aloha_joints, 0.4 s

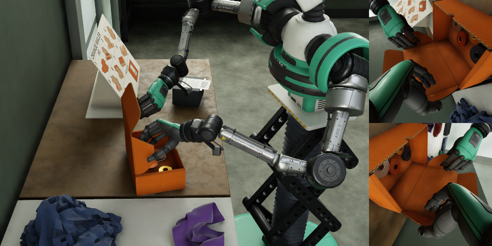R joints 96 53 -115 114 6 -29 20, 565 -111 158, 84 -16 -52, 19 98 0, 37, tips 15 2 124, 21 53 126, 4 56 125, -13 56 122, -28 61 110. L joints 31 35 -33 106 51 -43 -74, 585 93 158, 85 0 -52, 0 100 0, 37, tips 15 -8 124, 21 -59 125, 4 -61 125, -12 -54 122, -28 -56 109. Torso joints 331. Base. Camera 853 1193 1011, -27 -78 -56, -94 33 1
[0.543, 0.617, -0.575, 1.850, 0.885, -0.753, -1.298, 0.39, 0.015, -0.008, 0.124, 0.021, -0.059, 0.125, 0.004, -0.061, 0.125, -0.012, -0.054, 0.122, -0.028, -0.056, 0.109, 1.681, 0.931, -2.007, 1.991, 0.098, -0.498, 0.343, 0.39, 0.015, 0.002, 0.124, 0.021, 0.053, 0.126, 0.004, 0.056, 0.125, -0.013, 0.056, 0.122, -0.028, 0.061, 0.110, 0.331, 0.000, 0.000, 0.000]

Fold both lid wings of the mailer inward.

[0.533, 0.608, -0.577, 1.857, 0.853, -0.753, -1.276, 0.29, 0.015, -0.010, 0.124, 0.021, -0.051, 0.125, 0.004, -0.054, 0.125, -0.012, -0.052, 0.122, -0.028, -0.053, 0.109, 1.663, 0.917, -1.999, 1.994, 0.082, -0.529, 0.351, 0.15, 0.016, 0.022, 0.123, 0.020, 0.043, 0.122, 0.004, 0.051, 0.123, -0.013, 0.048, 0.122, -0.028, 0.050, 0.110, 0.331, 0.000, 0.000, -0.001]
